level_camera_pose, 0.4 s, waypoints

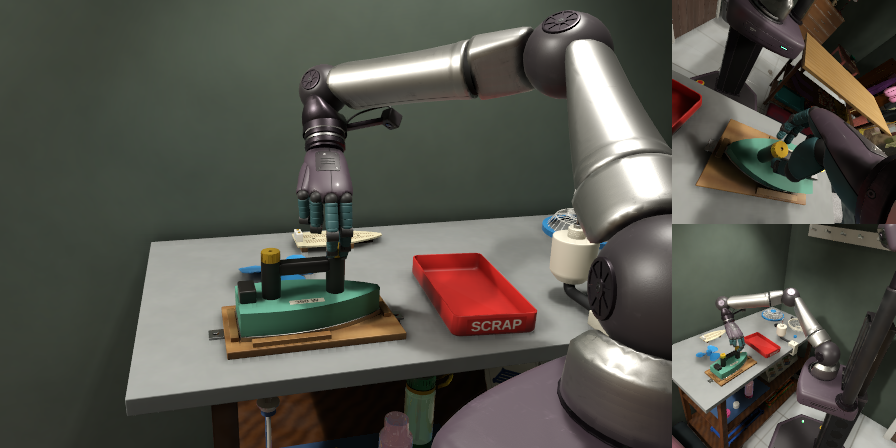R 4 297 784, -1 100 0, 6 0 -100, 30, tips 15 24 125, 24 69 125, 7 70 125, -10 41 64, -22 39 57. Base. Camera 426, 0 32 95, 100 -1 0
R501574446499600500506500400030t500500500i500500500m500500500r500500500l500500500 B500500500

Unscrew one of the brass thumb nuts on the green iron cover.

R501575446499600500506500400030t500499500r500499502l501500503
